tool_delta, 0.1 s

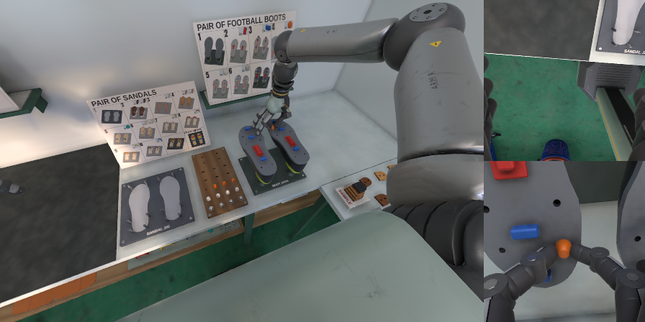R 132 513 573, -3 100 -1, -94 -3 -35, 9, tips 0 -15 144, 23 78 145, 0 12 146, -23 78 145. L -539 327 145, 0 100 0, 93 0 36, 126, tips 0 76 145, 23 -74 147, 0 -74 147, -23 -74 147. Base. Head -21 53. Camera 660, 0 80 60, 100 0 0

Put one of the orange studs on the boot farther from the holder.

R500500500500500500499t500499500i500500500m500500500r500499500 L500500500500500500500 B500500500
